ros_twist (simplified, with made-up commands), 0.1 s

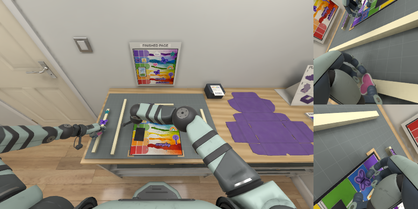R 532 128 20, -8 -2 -100, 98 16 -8, 21, tips 14 16 90, 14 63 92, 5 37 59, -8 34 53. L 443 356 23, 3 -3 -100, -73 68 -4, 15, tips 14 -20 90, 15 -59 91, 5 -36 55, -8 -34 50. Base. Head 0 50. Camera 131 3 683, 64 0 -76, 0 -100 0

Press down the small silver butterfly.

right_twist: {linear: {x: -0.006, y: -0.004, z: -0.042}, angular: {x: -0.01, y: 0.03, z: 0.06}}
right_gripper: {position: 0.021}
right_thumb: {thumb_x: 0.000, thumb_y: 0.000, thumb_z: 0.000}
right_index: {index_x: 0.000, index_y: 0.000, index_z: 0.000}
right_middle: {middle_x: 0.000, middle_y: 0.000, middle_z: 0.000}
right_ring: {ring_x: 0.000, ring_y: -0.009, ring_z: 0.012}
left_twist: {linear: {x: 0.003, y: -0.008, z: 0.042}, angular: {x: 0.00, y: 0.00, z: 0.00}}
left_gripper: {position: 0.000}
left_thumb: {thumb_x: 0.000, thumb_y: 0.000, thumb_z: 0.000}
left_index: {index_x: 0.000, index_y: 0.000, index_z: 0.000}
left_middle: {middle_x: 0.000, middle_y: 0.000, middle_z: 0.000}
left_ring: {ring_x: 0.000, ring_y: 0.000, ring_z: 0.000}
cmd_vel: {linear: {x: 0.000, y: 0.000}, angular: {z: 0.00}}
head: {pan: 0.00, tilt: 0.00}
